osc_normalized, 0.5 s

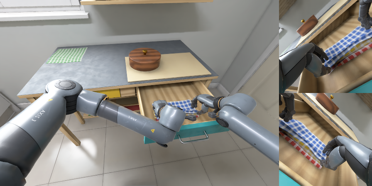R 508 -313 715, 11 3 -99, 96 26 12, 24, tips 17 26 123, 25 67 124, 6 67 124, -13 40 67. L 474 -113 714, 13 1 -99, -98 -13 -13, 25, tips 16 -26 123, 25 -67 125, 6 -67 124, -13 -40 67. Base. Head 0 45. Camera 131 0 1217, 71 0 -71, 0 -100 0

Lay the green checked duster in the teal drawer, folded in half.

[-0.021, -0.003, 0.000, 0.000, 0.000, 0.000, 0.52, 0.000, 0.000, 0.000, 0.000, 0.000, 0.000, 0.000, -0.006, 0.001, 0.000, 0.000, 0.000, -0.026, -0.002, 0.002, 0.000, 0.000, 0.000, 0.50, 0.000, 0.000, 0.000, 0.000, 0.000, 0.000, 0.000, 0.000, 0.000, 0.000, 0.000, 0.000, 0.000, 0.000, 0.000, 0.000, 0.000]
